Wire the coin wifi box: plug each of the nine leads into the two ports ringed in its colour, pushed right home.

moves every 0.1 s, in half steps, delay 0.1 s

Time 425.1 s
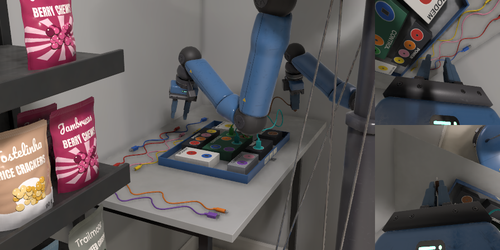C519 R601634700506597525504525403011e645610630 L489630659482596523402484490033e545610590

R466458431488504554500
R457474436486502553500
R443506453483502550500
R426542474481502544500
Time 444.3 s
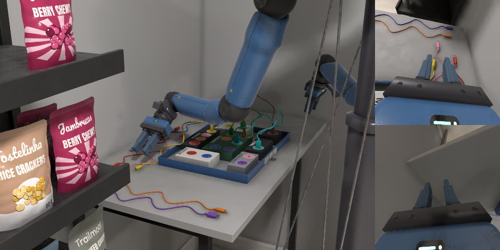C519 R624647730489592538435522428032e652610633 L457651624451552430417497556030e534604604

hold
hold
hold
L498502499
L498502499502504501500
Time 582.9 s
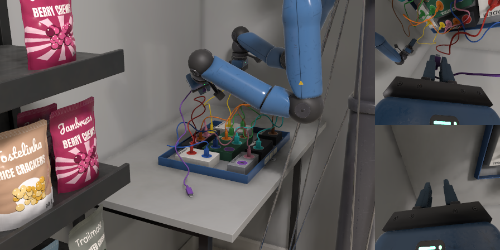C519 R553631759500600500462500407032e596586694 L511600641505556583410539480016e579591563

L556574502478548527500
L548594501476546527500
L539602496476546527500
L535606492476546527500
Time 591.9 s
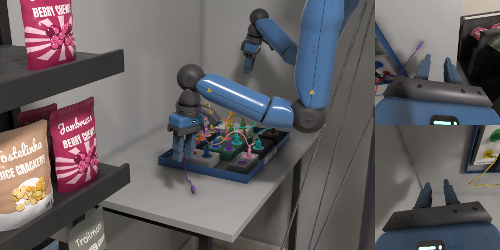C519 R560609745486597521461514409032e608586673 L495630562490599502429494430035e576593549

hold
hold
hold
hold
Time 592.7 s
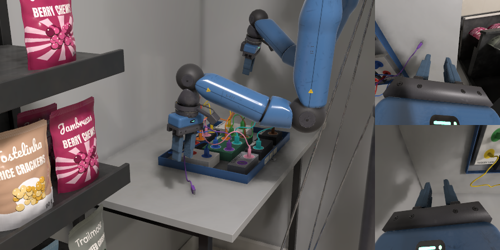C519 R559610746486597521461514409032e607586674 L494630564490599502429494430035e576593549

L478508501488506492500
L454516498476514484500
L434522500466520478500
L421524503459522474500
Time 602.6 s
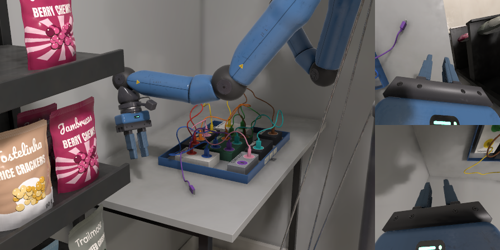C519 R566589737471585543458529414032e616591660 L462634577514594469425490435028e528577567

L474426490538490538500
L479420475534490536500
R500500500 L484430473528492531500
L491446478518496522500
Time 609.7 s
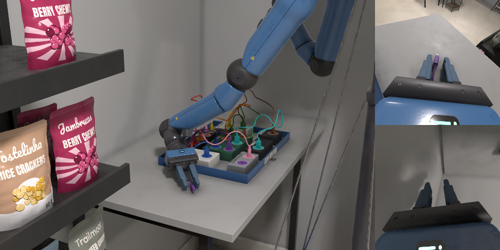C519 R575589773471585543458529414032e625591697 L501661579530550419406500465028e540579604

hold
hold
L502500501508498502500
L504502502515494505500
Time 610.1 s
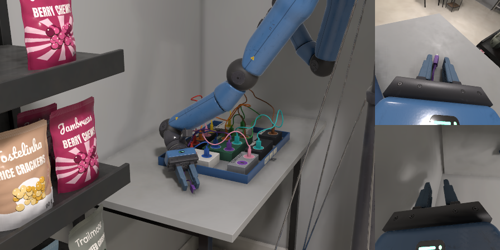C519 R575589773471585543458529414032e625591697 L501661579530551419406500465028e540579604

L504502500511496505500
hold
L501500498502500501500
L500498500500500500472
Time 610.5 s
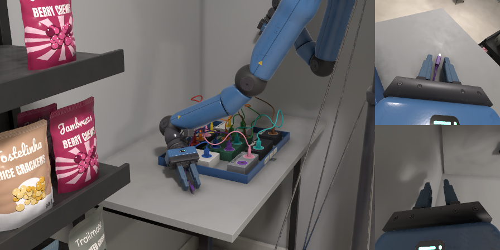C519 R575589773471585543458529414032e625591697 L502661579530557424407500463028e546583601

hold
L500500500500500500500
hold
hold
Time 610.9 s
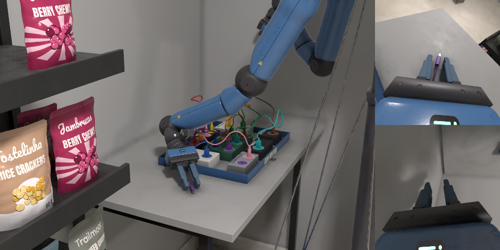C519 R575589773471585543458529414032e625591697 L502661579531557424407500463020e546583600

hold
hold
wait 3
L499484497501498503500
L498468495501496507500
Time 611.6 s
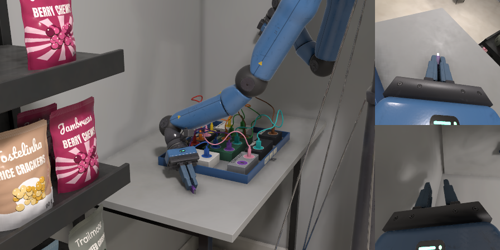C519 R575589773471585543458529414032e625591697 L502661579531557424407500463009e546583600

L501460487505492518500
L502454481509488528500
L507446486514490531500
L511440492519494531500
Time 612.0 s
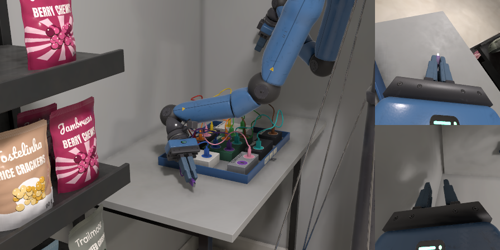C519 R575589773471585543458529414032e625591697 L501652577527565429410490457009e557588595

L518438500521494534500
L529434509522494539500
L537430520522494543500
L546426533524492547500
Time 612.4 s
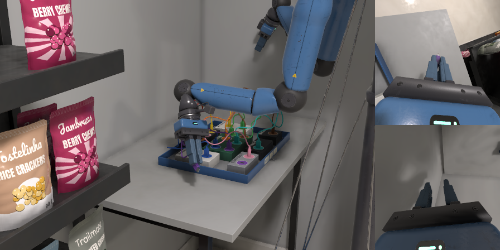C519 R575589773471585543458529414032e625591697 L505638577510580441417474450009e576592588

L553426543528492549500
L559426548532492550500
L567436556535492547500
L575458566541494539500
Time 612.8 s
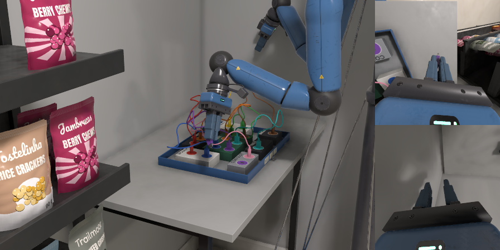C519 R575589773471585543458529414032e625591697 L517622586481589459434457438009e599591580

L580486573544498528500
L578518579548506511500
L565550577548508501500
L544576562548500501500
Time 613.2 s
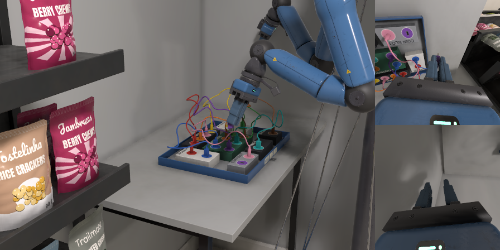C519 R575589773471585543458529414032e625591697 L534618601462592489443467425009e617582560

L528590544548492505500
L523590522543484507500
L521582508535482505500
L513568501521488503500
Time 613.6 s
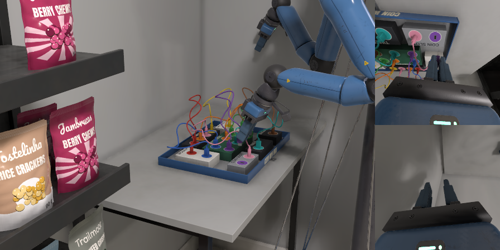C519 R575589773471585543458529414032e625591697 L541635611458589517448492415009e628574551

L507548499509494500500
L503524499
L500508500
hold
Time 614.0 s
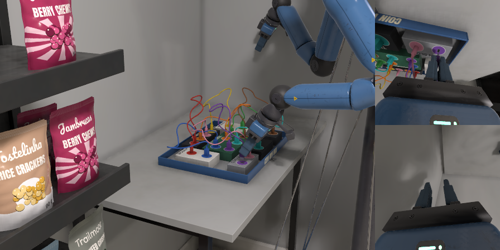C519 R575589773471585543458529414032e625591697 L543646611456587524453500412009e631572552

hold
hold
hold
hold
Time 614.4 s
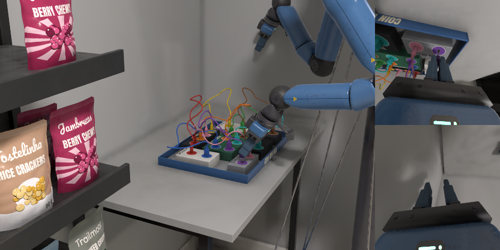C519 R575589773471585543458529414032e625591697 L543646611456587524453500412009e631572553

hold
hold
L500508500499500502500
L501516498
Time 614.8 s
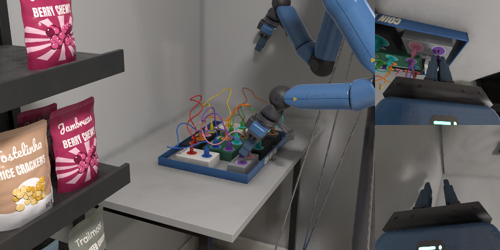C519 R575589773471585543458529414032e625591697 L543646611456587524453500412009e631572553

L501516498
L501514498
L500512500
L500514500
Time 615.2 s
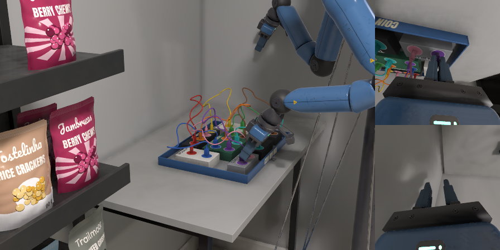C519 R575589773471585543458529414032e625591697 L543649611455586524453500412009e630573552

L500512500499500497500
L500512500
hold
hold
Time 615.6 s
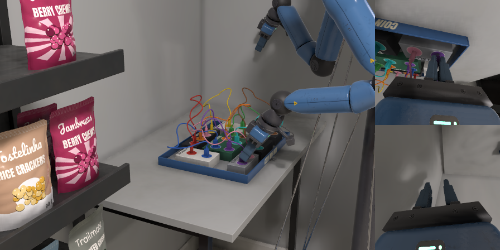C519 R575589773471585543458529414032e625591697 L543650611455586524453500412009e630573552

L500514500
L500520500499500497500
L501520498
L501522498498500495500
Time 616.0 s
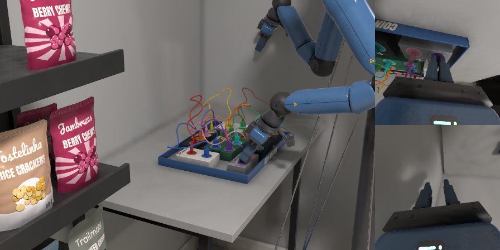C519 R575589773471585543458529414032e625591697 L543651611455586524453500412009e630573552

L501524498
L501522498
L500514500
L500506500498500495500
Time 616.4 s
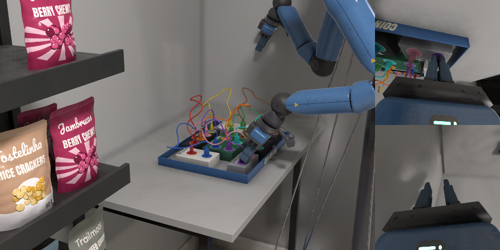C519 R575589773471585543457529414032e625591697 L543651611455586524453500412009e630573553

L500502500
L500500500
L500500500498498499500
hold
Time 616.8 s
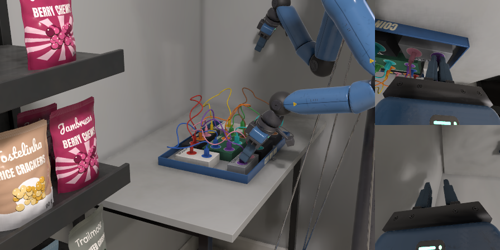C519 R575589773471585543458529414032e625591697 L543651611456587524453500412009e630573553

L500500500500500500500
hold
hold
L500504500
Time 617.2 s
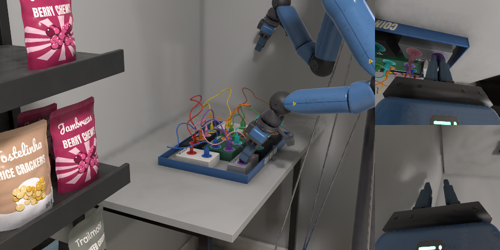C519 R575589773471585543458529414032e625591697 L543651611456587523454500411009e629573552

L500508500
L501514498
L501520498499500497500
L501524498
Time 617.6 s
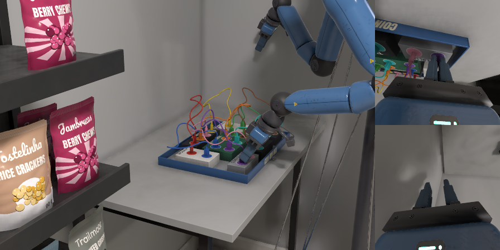C519 R575589773471585543458529414032e625591697 L543651611455586524454500411009e629573552

L501526498496500494500
L501528498
L498528499
L501528498
L502528496
hold
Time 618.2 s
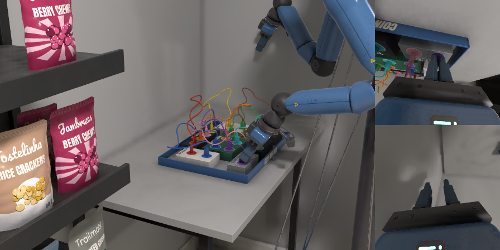C519 R575589773471585543457529414032e625591697 L543651611454586524454500411009e630573552

L501526498
L500516500
L498506499496500494500
L498502499
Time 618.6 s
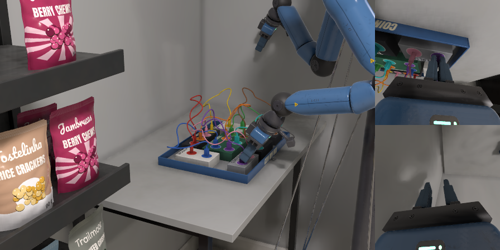C519 R575589773471585543457529414032e625591697 L543651611455586523454500411009e630573552

L498500499499500497500
L498500499500500500500
hold
hold
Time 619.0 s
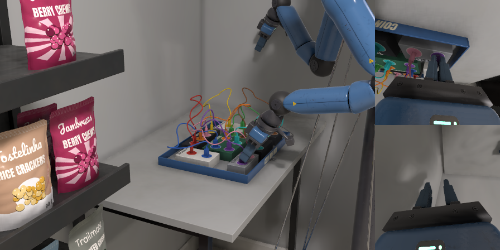C519 R575589773471585543458529414032e625591697 L543651611456587523453500412009e630573553

hold
L500500500
L502500501499500502512
hold
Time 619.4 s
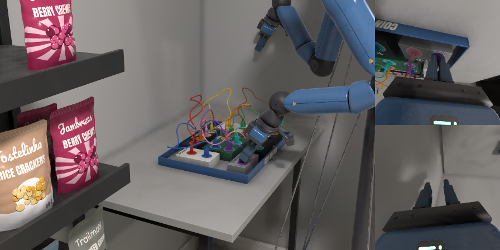C519 R575589773471585543458529414032e625591697 L543651611456587523453500411009e630573553

hold
hold
hold
hold
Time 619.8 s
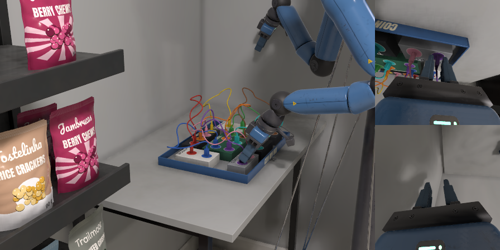C519 R575589773471585543458529414032e625591697 L543651611456587523453499412021e629573551

L499500502499500497500
L497498501495500487500
L493494501489500477500
L494496504486500473500
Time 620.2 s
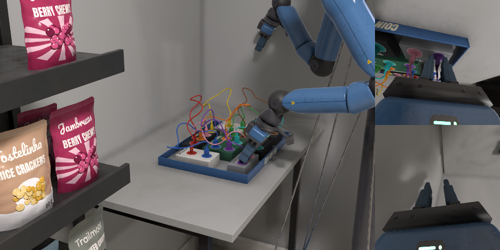C519 R575589773471585543458529414032e625591697 L543650611459589521453500412021e628574554

L496500505488500474500
L497502501492500483500
hold
hold
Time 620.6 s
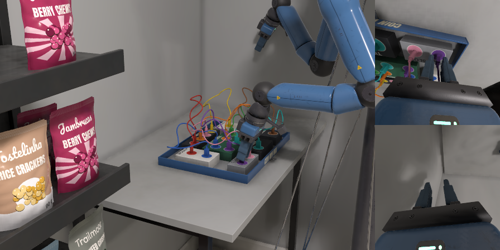C519 R575589773471585543458529414032e625591697 L542650612475596513453500412021e623580561

L501500498500500500479
L500500500
hold
hold
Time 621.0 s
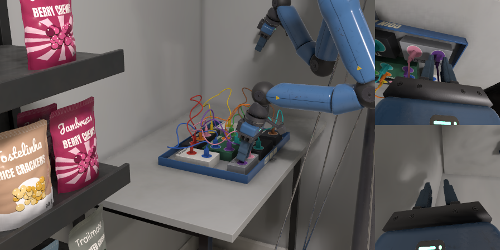C519 R575589773471585543458529414032e625591697 L542650612476596513453501412015e623581562

hold
hold
hold
hold
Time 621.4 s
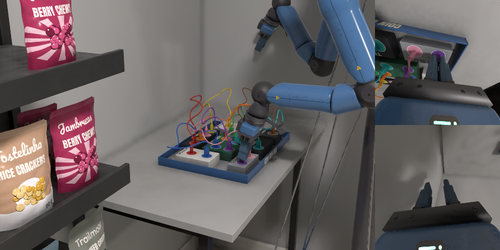C519 R575589773471585543458529414032e625591697 L542650612476596513453500412009e623581561

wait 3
L500504500498500499500
L500508500
L503514499
L503518499499500497500
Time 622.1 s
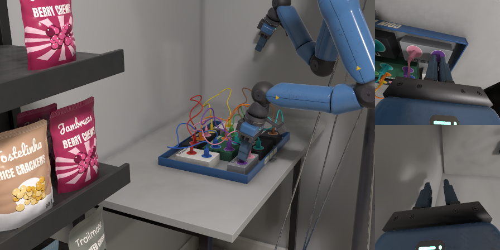C519 R575589773471585543458529414032e625591697 L542650612476596513453500412009e622581561

L503522499
L503526499
hold
L503524499
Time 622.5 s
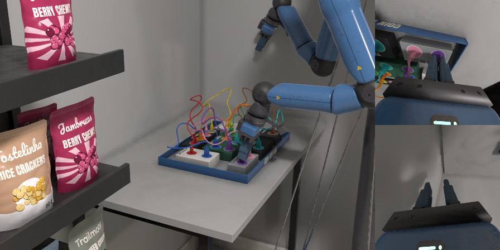C519 R575589773471585543458529414032e625591697 L542650612475596513454500411009e622581561

L503516499
L500508500
L500504500499500497500
L500500500
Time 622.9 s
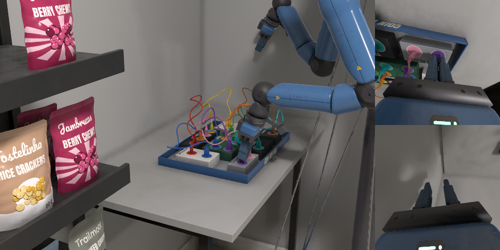C519 R575589773471585543458529414032e625591697 L542650612476596513453500412009e622581561

hold
hold
hold
L502504501
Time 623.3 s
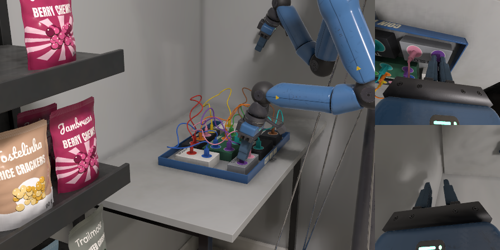C519 R575589773471585543458529414032e625591697 L542650612476596513454500411009e622581561

L502510501
L503516499499502497500
L503522499
L503526499
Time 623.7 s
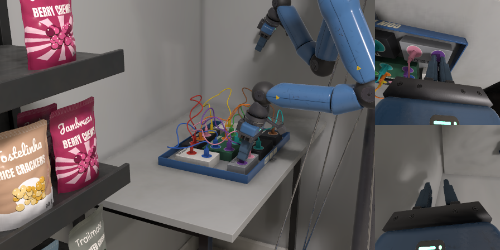C519 R575589773471585543458529414032e625591697 L542650612476596513453500412009e622581561

L503530499498500495500
hold
hold
hold
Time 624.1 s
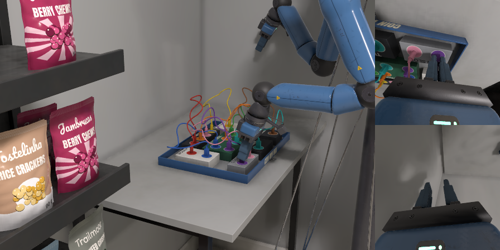C519 R575589773471585543458529414032e625591697 L542650611475596513453500412009e622581561

L505530498
hold
L503530499
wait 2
L503522499498500495500
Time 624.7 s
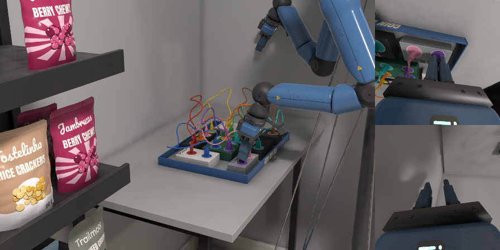C519 R575589773471585543457529414032e625591697 L542650611475596513453500412009e622581561

L502514501
L502508501499500497500
L502504501
L500500500
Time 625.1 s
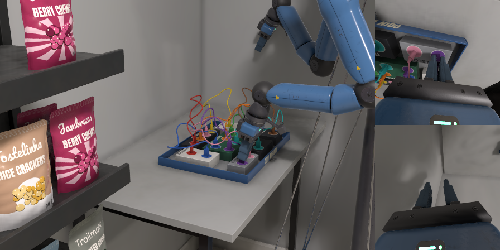C519 R575589773471585543458529414032e625591697 L542650611475596513453500412009e622581561

L500498500
hold
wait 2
L502500501500500500514
hold
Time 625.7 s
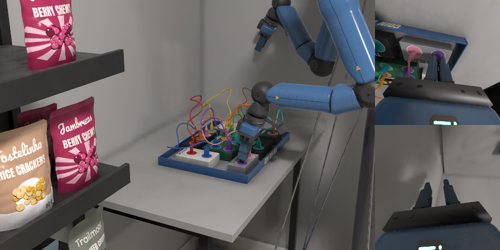C519 R575589773471585543458529414032e625591697 L542650611476596513453500412009e622581561

hold
hold
hold
hold
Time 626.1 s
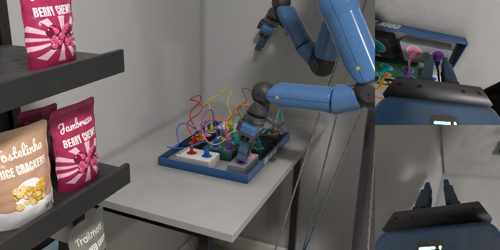C519 R575589773471585543458529414032e625591697 L542650612476596512453500412023e622581561

hold
hold
hold
hold
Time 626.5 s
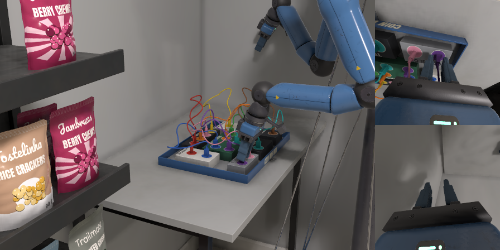C519 R575589773471585543458529414032e625591697 L542650612476596513453500412023e622581561

hold
L505482498
L509460495
L513436491
L513416486
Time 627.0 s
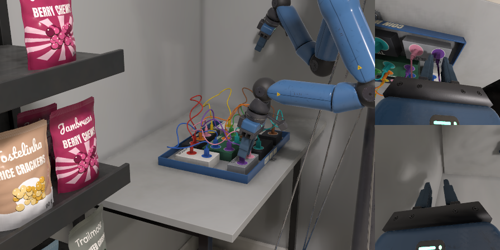C519 R575589773471585543458529414032e625591697 L543647611476596513453500412023e624580560

L514406484501500494500
L509404486501498487500
L481422502505492480500
L448442517508488477540
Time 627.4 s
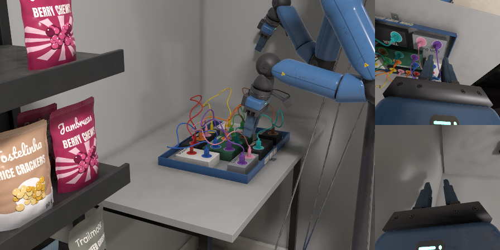C519 R575589773471585543458529414032e625591697 L546626608480597513454503411023e627579563

L417444521508488488540
L402440520508490506540
L403434523515492516540
L416432529523492517540
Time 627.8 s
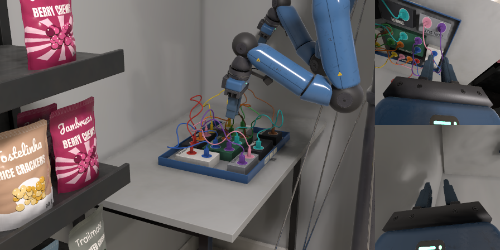C519 R574589773471585543458529414032e625591697 L530612612485597518462511408023e607590578

L450446536527486508540
L478468534526480497540
L468500494504474502532
L442526449481468511500
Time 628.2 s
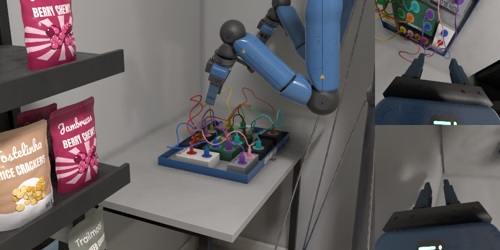C519 R575589773471585543458529414032e625591697 L518601619477591534471527408063e595592583

L424540431475470515500
L417548428479474517500
L418554426484476515500
L423556424488478512500
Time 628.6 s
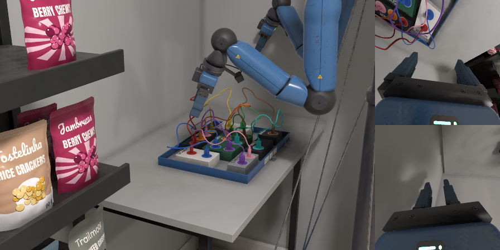C519 R575589773471585543458529414032e625591697 L502609607463592514490511401094e593592584

L431556426492482507500
L438552431494484504500
L452540442496486503500
L467528458497490501500
